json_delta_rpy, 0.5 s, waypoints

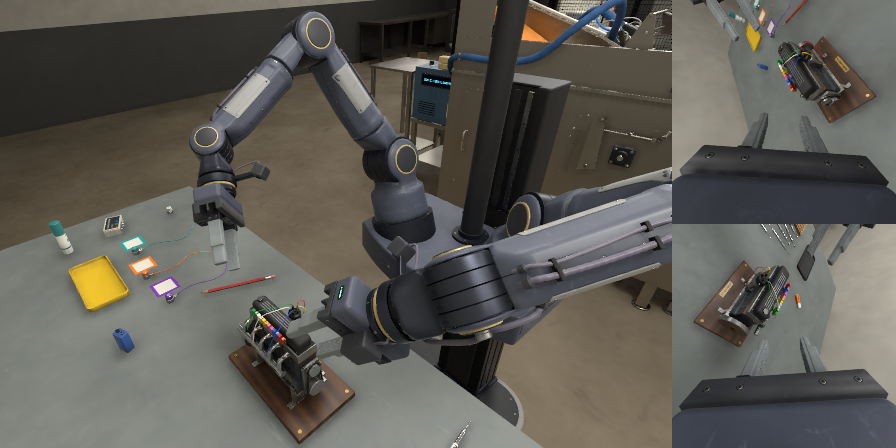R 551 -96 1064, 31 72 -62, 47 44 76, 45. L 536 136 1064, 41 -67 -62, -52 39 -76, 45. Base. Camera 711 436 1461, -50 -68 -54, -79 61 -3

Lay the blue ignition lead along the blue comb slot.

{"right": {"position": {"x": 0.2, "y": 0.0, "z": -0.2}}, "left": {"position": {"x": -2.6, "y": 4.3, "z": 0.5}, "rotation": {"roll": -0.5, "pitch": 0.5, "yaw": 1.4}}, "base": {"forward": 0.1, "left": -0.1, "turn_left": 0.0}}
